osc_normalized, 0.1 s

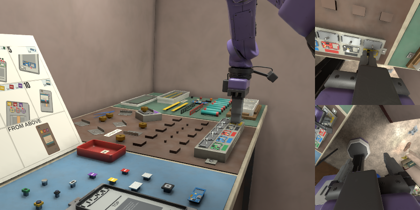R 338 -257 308, 0 0 -100, 0 -100 0, 94. L 502 -48 42, 0 0 -100, 56 -83 0, 7. Base. Camera -70 591 252, 83 -52 -21, -52 -85 3

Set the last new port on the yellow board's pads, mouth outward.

[0.000, 0.000, 0.000, 0.000, 0.000, 0.000, -1.00, 0.000, 0.000, 0.000, 0.000, 0.000, 0.000, 0.87, 0.000, 0.000, 0.000]
